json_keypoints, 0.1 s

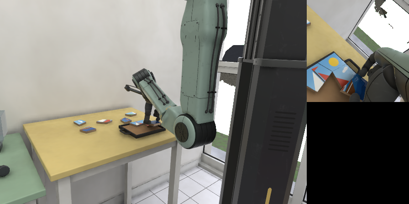R 243 -343 801, 2 -1 -100, -48 -88 0, 29, tips 22 24 130, 22 89 131, 8 54 76, -13 52 68. Camera 94 597 1138, 16 -96 -24, -98 -17 4
{"arm": {"points": [239.7, -341.7, 920.8, 254.3, -321.5, 800.9, 230.8, -363.9, 800.7], "thumb": [21.8, 23.9, 129.7], "index": [21.8, 88.8, 130.9], "middle": [7.9, 54.4, 76.1], "ring": [-13.4, 52.0, 67.8]}}

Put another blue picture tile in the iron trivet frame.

{"arm": {"points": [227.9, -347.1, 918.3, 238.0, -334.6, 798.3, 219.1, -361.6, 798.4], "thumb": [22.5, 40.4, 124.6], "index": [24.3, 71.9, 124.9], "middle": [7.9, 54.4, 76.0], "ring": [-13.4, 51.5, 68.2]}}
